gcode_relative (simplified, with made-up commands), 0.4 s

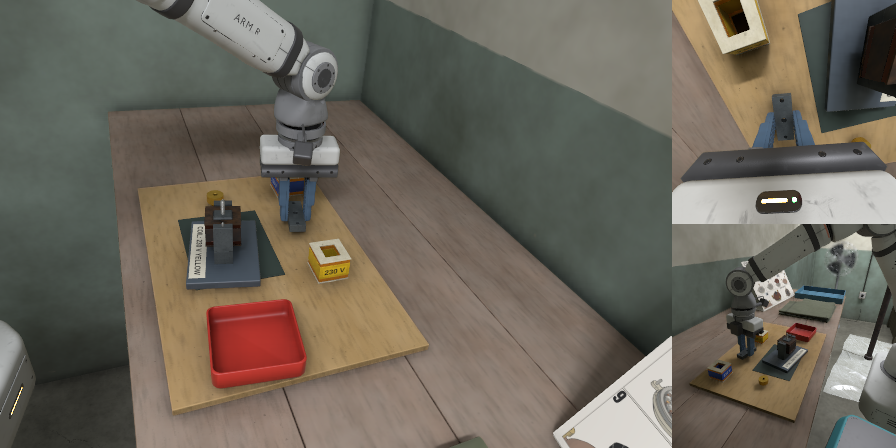R 531 329 877, 0 0 -100, -100 0 0, 25. Camera 438 -328 1305, 20 81 -56, 98 -17 10

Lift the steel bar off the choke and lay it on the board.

G91 G1 X-0.1 Y0.1 Z-2.3 A0.0 B0.0 C0.0 S0.5
